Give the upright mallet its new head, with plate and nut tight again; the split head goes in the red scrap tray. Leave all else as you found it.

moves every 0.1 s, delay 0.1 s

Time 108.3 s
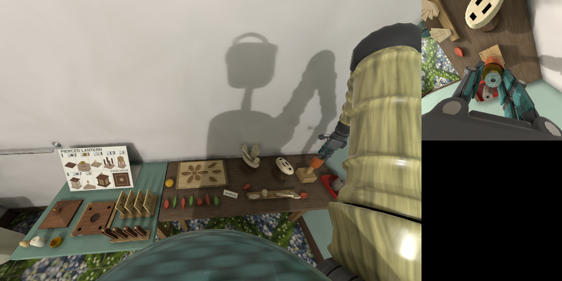C543 R675669390499600500552500585040e604525345

R498498500500445499500
R499499500500446500500
R500499500500445500500
R500499500500446500500
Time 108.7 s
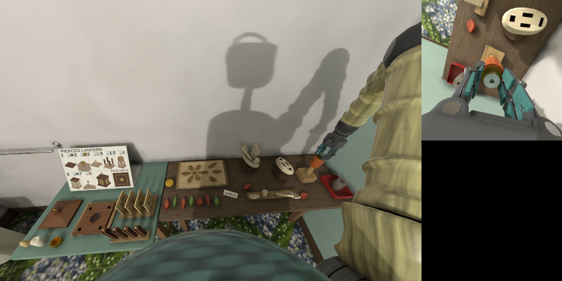C543 R675669390500600499472501596040e616521337

R499499500500445500500
R499499500501445500500
R499499499501446500500
R499499499501446499500
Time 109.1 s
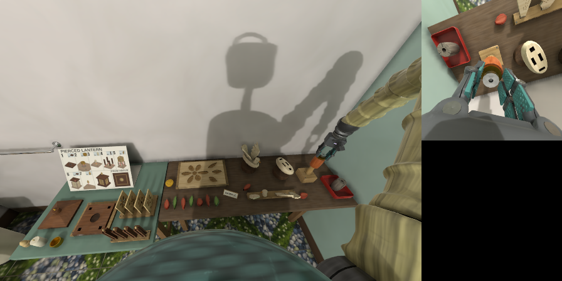C543 R675669390500600500410500543040e629520327

R499499500500445499500
R499499500500446500500
R499499500500446500500
R500499499501445500500
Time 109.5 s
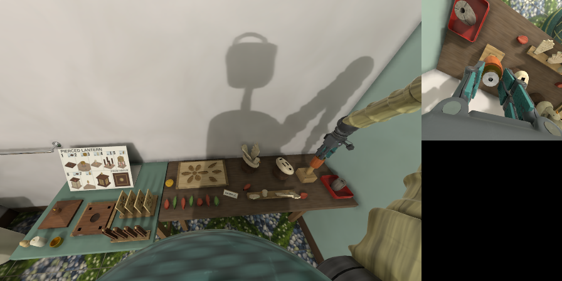C543 R675669390500600500407500462040e640522318

R499499500501446500500
R499499499500446499500
R499499500500445499500
R499499500500445500500
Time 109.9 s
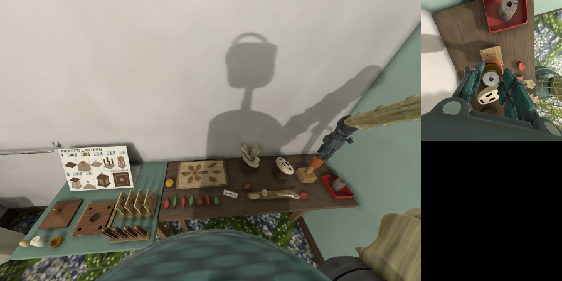C543 R675669390500600500465500406040e651526308

R499499499501445500500
R499498499501445500500
R499499500501446499500
R499500500500446499500
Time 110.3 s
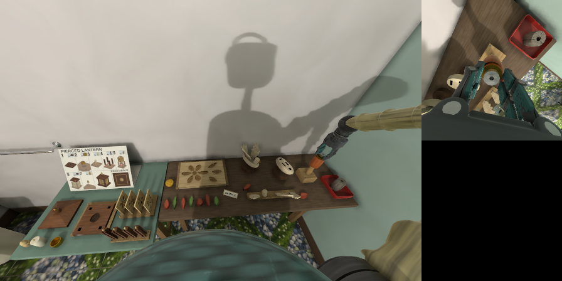C543 R675669390500600501546501411040e661534299

R498499500500445499500e517522483
R498498500500452500477
R499499499500491500500
R498499499500533500500
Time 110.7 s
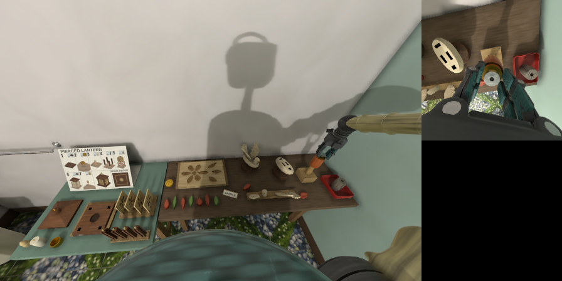C543 R674669390499600500592501462030e667542292

R496499500500552500500
R496499500500556500500e486485515
R496499499500556500500
R496499499500555500500
